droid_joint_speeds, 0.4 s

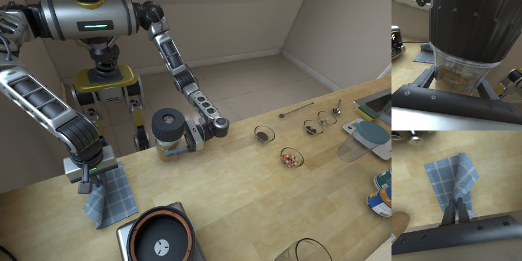R joints 100 8 -124 47 -60 75 30, 590 -116 83, -1 -1 -100, 3 -100 1, 8. L joints 43 15 -11 50 101 -99 91, 526 107 84, -12 -98 -14, -99 12 0, 86. Torso joints 476. Camera 929 -54 633, -56 38 -74, 45 89 12

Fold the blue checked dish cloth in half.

[-0.26, -0.19, -0.01, -0.23, -0.05, -0.12, 0.01, 0.93, 0.00, 0.00, 0.00, 0.00, 0.00, 0.00, 0.00, 0.31, 0.000]
